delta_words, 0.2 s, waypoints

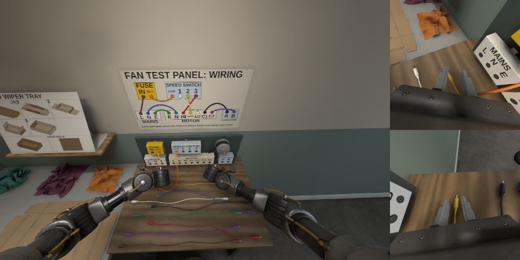R 227 747 413, 68 71 20, 28 1 -96, 28. L -270 690 398, -57 71 42, 59 0 81, 28. Base. Head 0 40. Camera 1642, 0 64 77, 100 0 0

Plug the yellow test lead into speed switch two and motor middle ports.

R right 0 tipaway 0 L left 3 down 28 near 1 ccw 10 open 1 B500500500
